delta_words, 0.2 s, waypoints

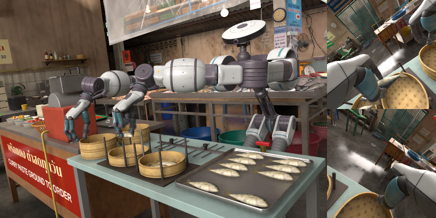R -412 268 1169, 1 100 0, -71 0 -71, 19, tips 21 38 153, 29 77 154, 6 77 155. L -180 242 1047, -2 100 -6, 71 6 70, 16, tips 22 -33 153, 23 -82 155, 9 -56 78. Base. Camera 379, -2 15 99, 99 11 0

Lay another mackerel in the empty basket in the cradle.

R up 1 close 1t500500500i501500500m500499499 L left 4 down 56 away 4 tipaway 0 close 16t501489497i502512497m500500500 B500500500
